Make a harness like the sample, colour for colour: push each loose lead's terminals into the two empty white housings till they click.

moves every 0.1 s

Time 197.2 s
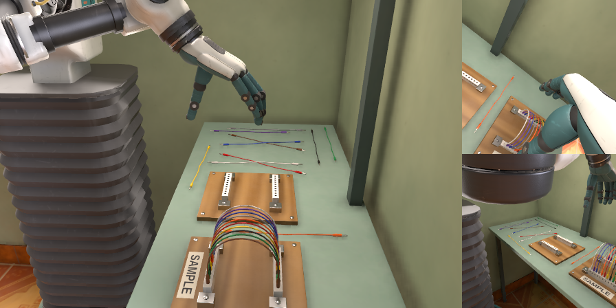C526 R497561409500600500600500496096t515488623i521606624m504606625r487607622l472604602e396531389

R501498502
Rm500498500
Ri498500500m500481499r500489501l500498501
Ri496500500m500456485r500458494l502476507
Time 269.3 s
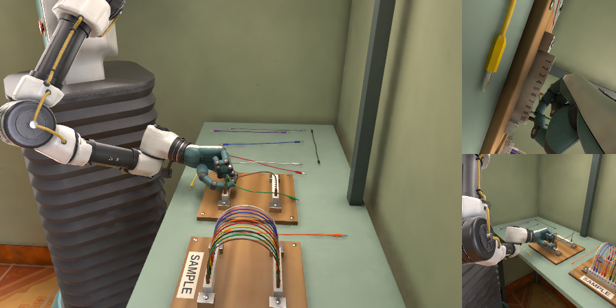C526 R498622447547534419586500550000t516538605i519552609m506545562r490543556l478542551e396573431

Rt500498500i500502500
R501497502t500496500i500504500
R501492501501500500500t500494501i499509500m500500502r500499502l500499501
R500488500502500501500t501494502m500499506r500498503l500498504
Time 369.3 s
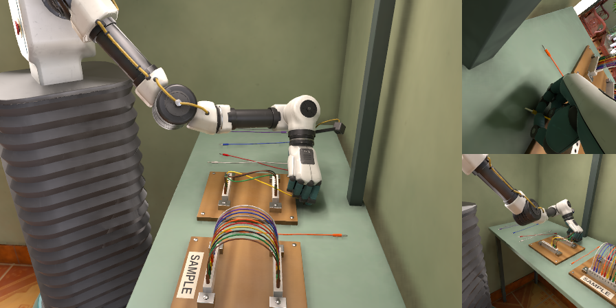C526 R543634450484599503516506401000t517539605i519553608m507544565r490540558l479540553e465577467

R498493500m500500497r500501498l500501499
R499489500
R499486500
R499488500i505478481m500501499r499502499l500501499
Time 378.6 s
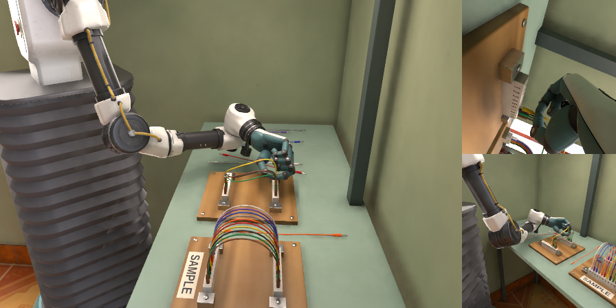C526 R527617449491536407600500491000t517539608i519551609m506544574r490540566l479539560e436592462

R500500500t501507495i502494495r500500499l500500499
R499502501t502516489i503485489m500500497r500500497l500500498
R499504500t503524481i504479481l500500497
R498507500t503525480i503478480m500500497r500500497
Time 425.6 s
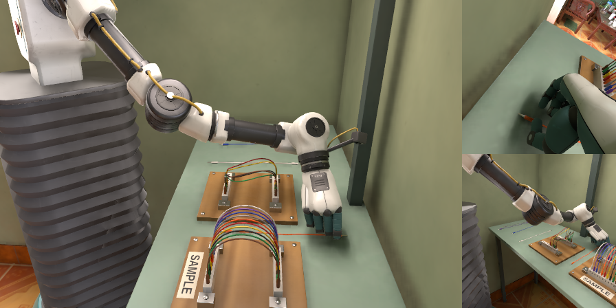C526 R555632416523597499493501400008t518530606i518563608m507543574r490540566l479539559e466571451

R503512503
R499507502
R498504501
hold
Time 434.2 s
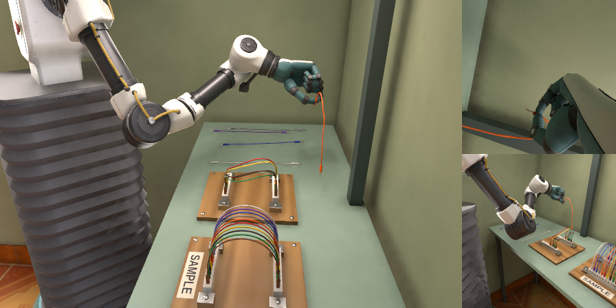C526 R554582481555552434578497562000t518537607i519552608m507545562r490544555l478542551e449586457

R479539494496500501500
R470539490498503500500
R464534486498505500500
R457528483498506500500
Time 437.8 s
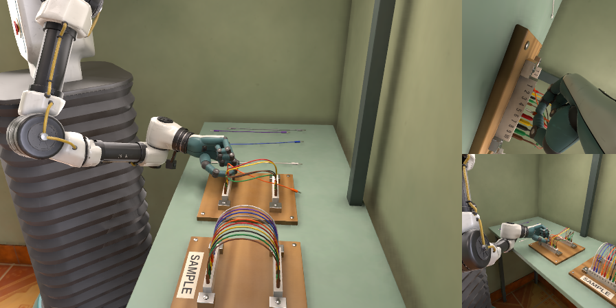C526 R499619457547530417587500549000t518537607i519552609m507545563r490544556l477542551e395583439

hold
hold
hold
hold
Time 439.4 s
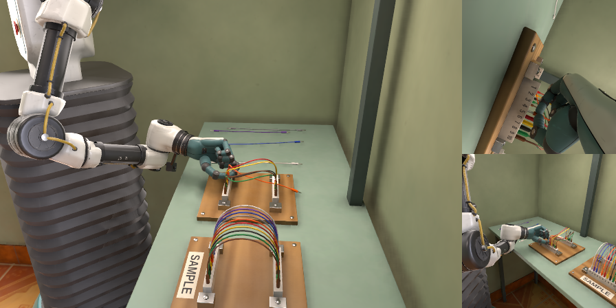C526 R499620457547529417587500549000t517538606i519552609m507545563r490544556l477542551e395584440

R500500501501500500500t504519488i505481483
R500502502502500501500t504521486i506479481
R500504502503500502500t504523484i506477478
R500505502503500502500
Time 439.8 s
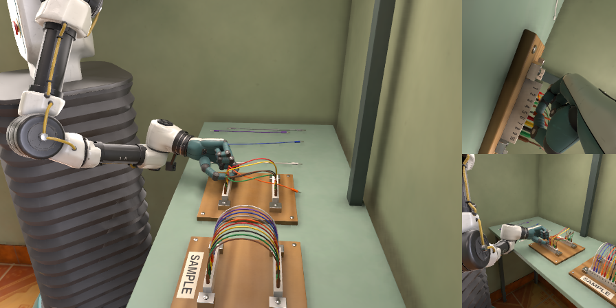C526 R499621457547532418587500549000t516538606i519552609m507545563r490544556l477542551e395584439

R500504502503500501500
R500503502502500501500
hold
hold
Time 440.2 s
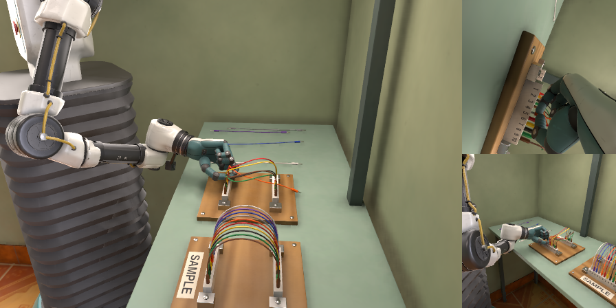C526 R498622458547534418587500550000t515538606i519552610m507545563r490544556l477542551e395583439

hold
hold
R501501502t504513493i504485489
R501499502t500501499i500498499
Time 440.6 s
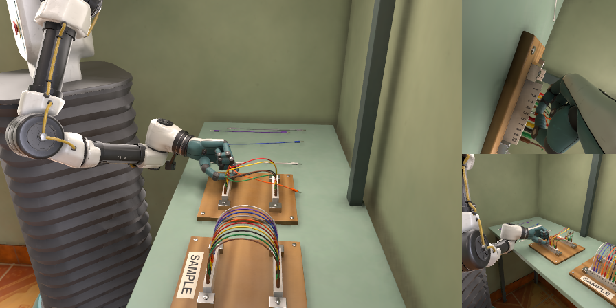C526 R498622458547534418587500550000t515538606i519552610m507545563r490544556l477542551e395583439

R501499501t500498500i500502500
R501498501t500496500i500504500
R501493500500500500500t501494501i499510500m500500502r500499502l500499501
R500487500501500501500t502493502i499508499m500499506r500498503l501497503
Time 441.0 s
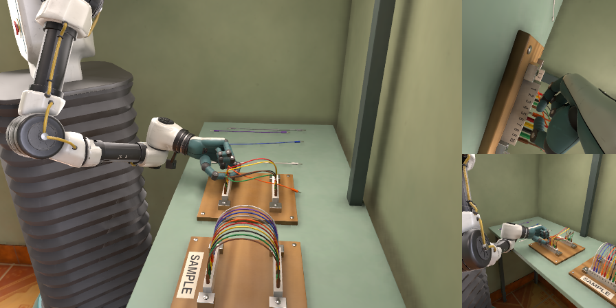C526 R499621458547535419587500550004t515533606i518559609m507545564r490543557l477542551e395583438

R499486500t502497501i499504499m500498507r500498507l501498506
R499488501t501502500i500500499m499499507r500499504l501499503
Rt501503499m499500506l501500502
R500497501r500500502l501500502
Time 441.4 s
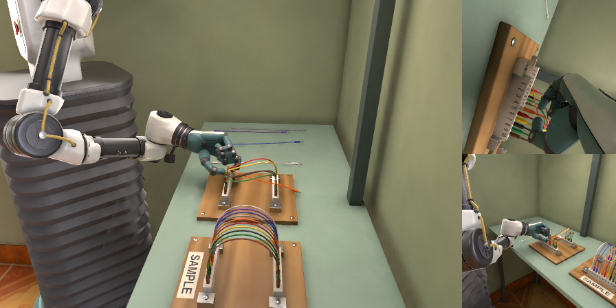C526 R498617457546536419587500550004t517533607i518561608m506543573r490541562l478540556e395582436

hold
Rr500500502
Rr500500502l500500502
Rt500504500i501494499r500499503l500499502
Rr500499502
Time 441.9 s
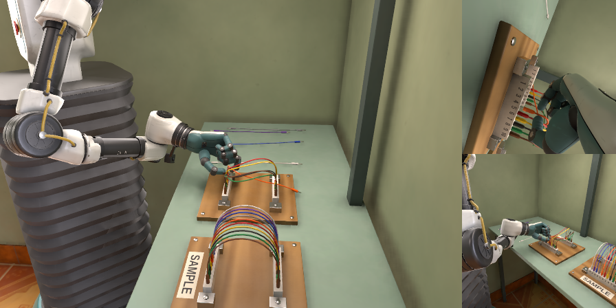C526 R498617457546536419587500550001t517535606i519558608m506543574r490541566l478539559e395582436

Ri500495500
Rt500502500i500495500
Ri500495500
Rt500502500
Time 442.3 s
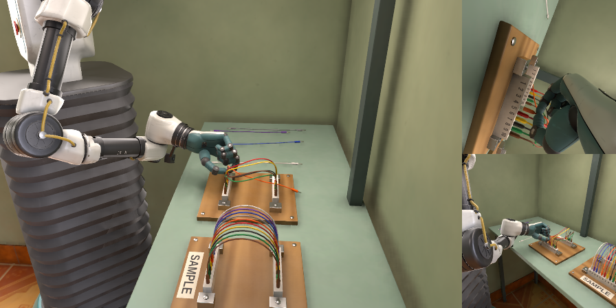C526 R498617457546536419587500550000t518538606i519552608m506543574r490540566l478539559e395582436

Rt500503500i501495499
Rt500504500
Rt500505500
Rt500501499i500499498
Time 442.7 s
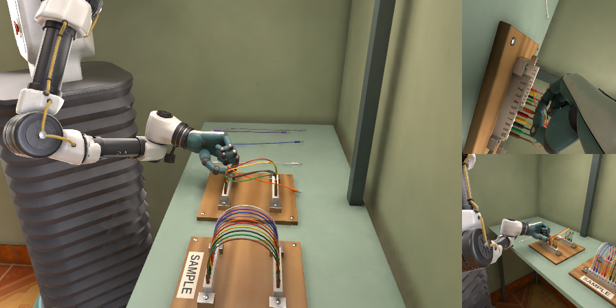C526 R498617457546536419587500550000t518539608i519552609m506543574r490540566l478539559e395582436

Rt501510493i502490492m500500499r500500499l501500499
Rt503519486i504482485m500500497r500500497l501500497
Rt504524481i506477480
Rt504524482m500500497r500500497l501500497
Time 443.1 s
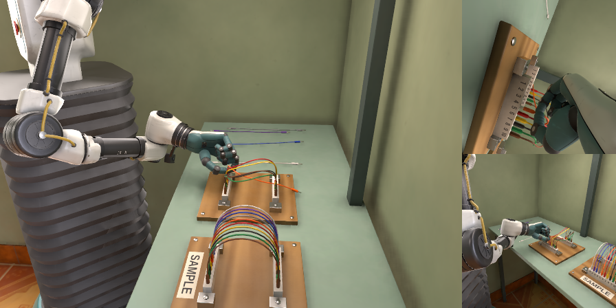C526 R498617457546536419587500550000t518541606i519550607m506543571r490540563l479539557e395582436

Rm500500497r500500497l501501497
Rt503521485i505480483m500500497
Rt502517488i504483486m500500497r500500497l500500498
R500500501t502513492i503486490m500500497l500500498
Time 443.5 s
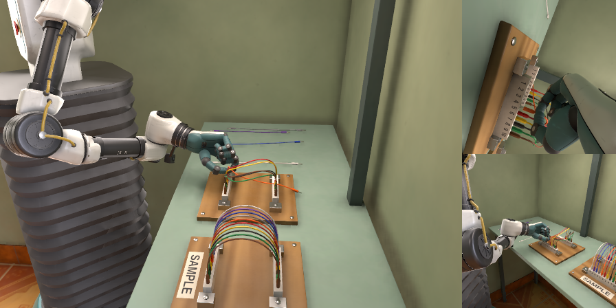C526 R498617457546536419587500550000t518541606i519550608m506544567r490540560l479539554e395582436

R500503501t501511494i502489492m500500497r500501497l500500498
R500505501m500500497r500501497l500501498
R500508500t502513492i503486490m500500497
R500510499t502516490i503484488m500501498r500501498l500501499
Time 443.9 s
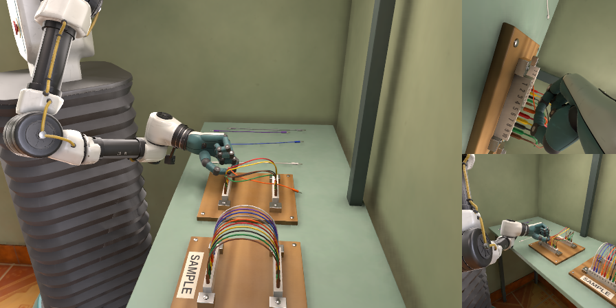C526 R498618457547535419587500550000t518541606i519550608m506544563r490541557l479540552e395582437

R500511499t503518488i504482486l500501499
R500508499t503520486i505481484r499502499
R499510499t504522483i506479481m500501500l500501500
R499511499t504523482i506478480
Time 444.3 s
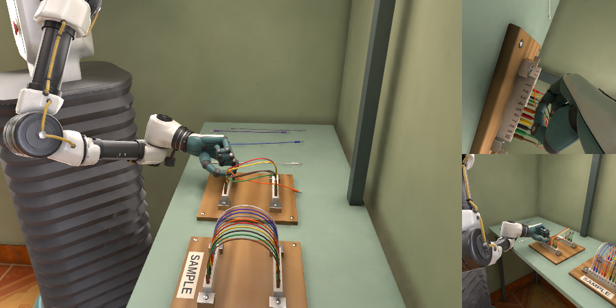C526 R499619457547535419587499550000t518541606i519550608m506545563r490543556l478542551e396582437

hold
hold
R500506499t503520485i505481483m500500501r500500501
R500501500t501509494i502492492m500500502r501498503l500499501
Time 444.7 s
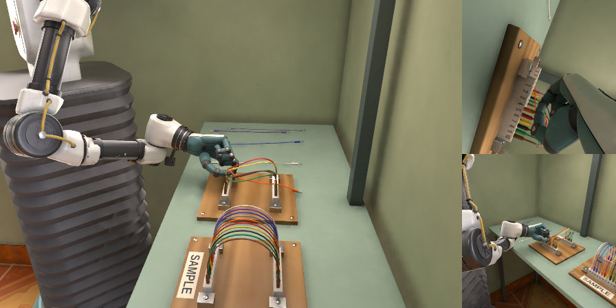C526 R499619457547536419587499550000t518541606i519550608m506545563r490543556l478542551e396582437

R500498501t500495500i499507498m500499506r500499505l500499504
R499494503t500489501i499513500m500499506r500499505l501498505
R496491508t500488502i498513501r500499504
R493489513500501499500t500492501i499508501m500500502r500500502
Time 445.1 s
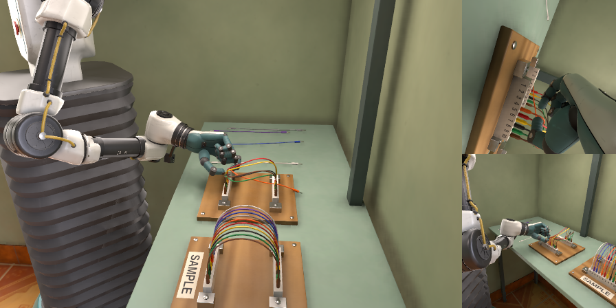C526 R498617459546536419587500550008t518531607i518564608m506544569r490541562l479540556e395582437

R492486517501502499500t500498500i500502500m500500505r500500502l500500502
R493484517502504500500i500499500r500500502
R497486514503507500500r500500502l500500502
R501491509504510499500m500500501r500500502
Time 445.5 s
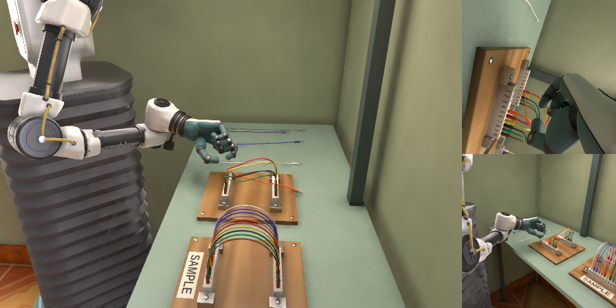C526 R495612464540538417590498543009t518530606i518564608m506544574r490541565l478540558e390587447

R506495505505512499500l501500501
R510500502506514500500r500499501l501500501
R515504501506515500500
R521507502506515500500
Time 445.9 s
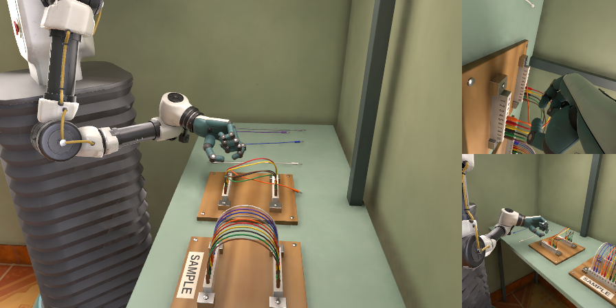C526 R499613465524545414597494524008t518530606i518564608m506544574r490540566l479539559e397592455

R530510502505515501500
R538511502505515502500
R545509500505516502500
R547505498504516502500
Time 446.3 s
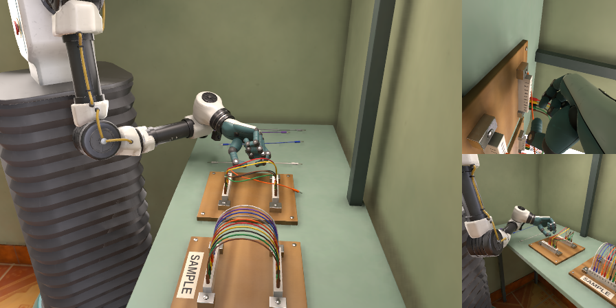C526 R514618464504552415600496502008t518530606i518564608m506544574r490540566l479539559e417596464

R547500496504516502500
R543496495505516502500
R534493495505514502500
R523492496503511501500
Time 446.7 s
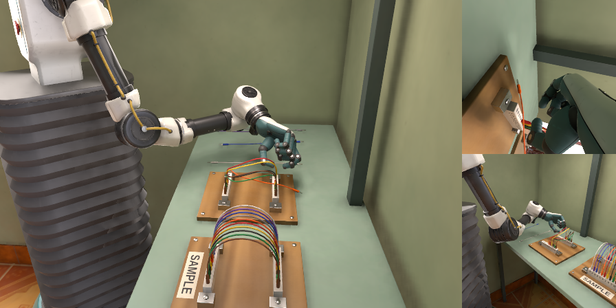C526 R530617462484557419598500480008t518530606i518564608m506544574r490540566l479539559e441593472

R511494497502506500500
R503496499501502500500
R499498500
hold
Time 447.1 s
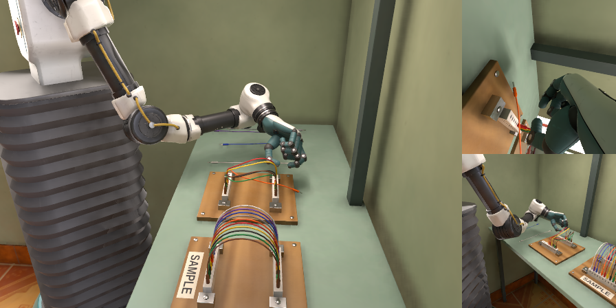C526 R532616462481558421597500477008t518530606i518564608m506544574r490540566l479539559e445591474

hold
hold
hold
R498498500
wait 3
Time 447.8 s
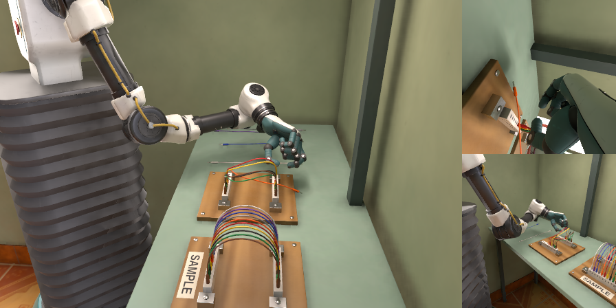C526 R532616462481558420597500477008t518530606i518564608m506544574r490540566l479539559e445591473

R499499497503502496500
R500500493507505493500
R500500491510507490500
R500499490512509488500
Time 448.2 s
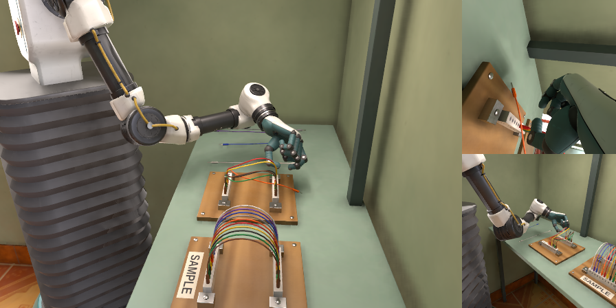C526 R532617460482565427595494471008t518530606i518564608m506544574r490540566l479539559e445591470

R499498491512509488500
R499498491512509488500
R500497493513510488500
R500496493513510488500
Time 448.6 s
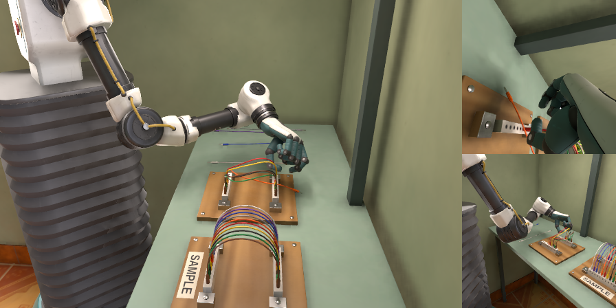C526 R532618456486580442589484457008t518530606i518564608m506544574r490540566l479539559e444589462

R500496495513510489500
R500496495513510489500
R500495496513510489500
R499494497513510489500
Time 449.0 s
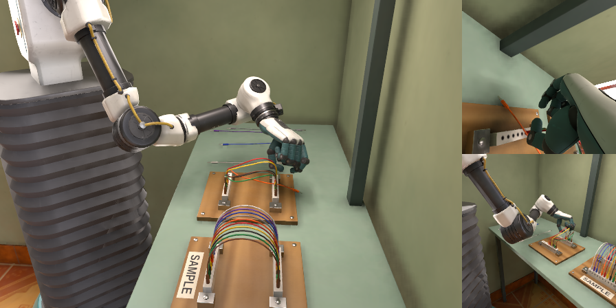C526 R533617455491590457580481443008t518530606i518564608m506544574r490540566l479539559e444586454

R499493498513510490500
R499493499513511490500
R498493500513511490500
R497493501514511491500
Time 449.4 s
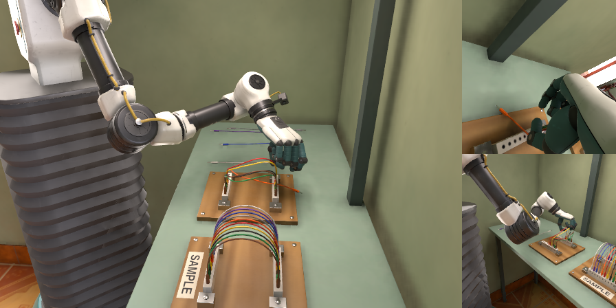C526 R533615455502597478566482427008t518530606i518564608m506544574r490540566l479539559e444583446

R497492503514512492500
R496492504514512492500
R495492505514513493500
R494492505513512494500
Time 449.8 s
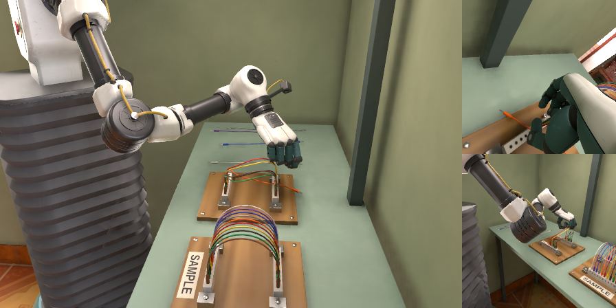C526 R532613457511599496551491414008t518530606i518564608m506544574r490540566l479539559e445577438

R494493505511511495500
R494495504508508497500
R496496503504505499500
hold
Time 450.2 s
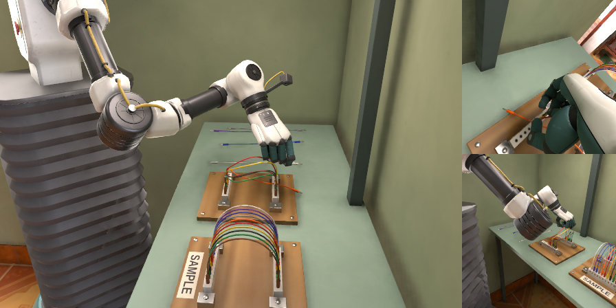C526 R530611458516599506540500408008t518530606i518564608m506544574r490540566l479539559e445573433

hold
hold
R510502494498502503500
R519506487496504506500
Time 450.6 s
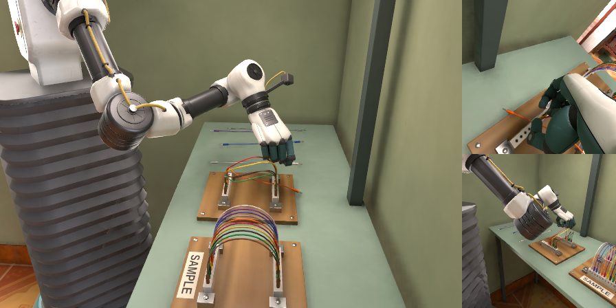C526 R531611458515599506539500408008t518530606i518564608m506544574r490540566l479539559e446574435

R524510486494504510500
R523513489494504513500
R519513497495502516500
R513512504497501517500
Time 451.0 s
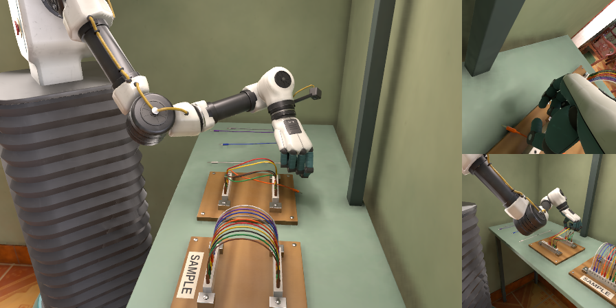C526 R540617452497600498534500406008t518530606i518564608m506544574r490540566l479539559e456579451

R508511510498499516500
R504511513499498514500
R501513513500498511500
R498514510501498508500
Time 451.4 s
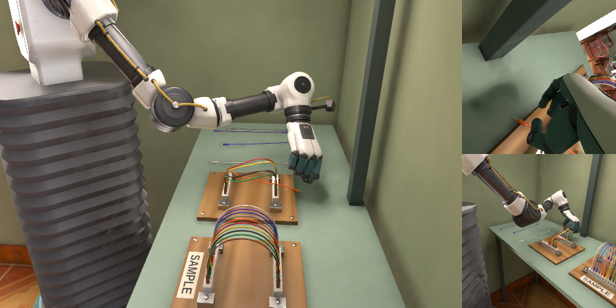C526 R542622457476597497535506406008t518530606i518564608m506544574r490540566l479539559e464578466

R496516506500499505500
R494516502500499502500
R494515501
R494513500
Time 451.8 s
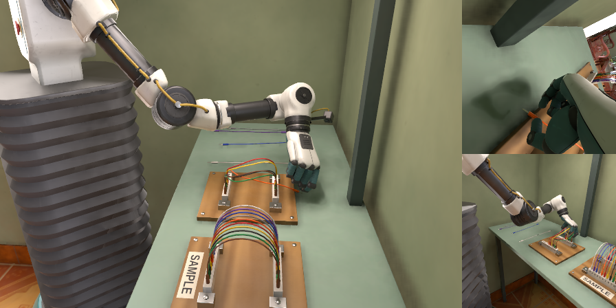C526 R540629458472596497536508407008t518530606i518564608m506544574r490540566l479539559e464579470

R496509500
R496505500
R498502500
hold
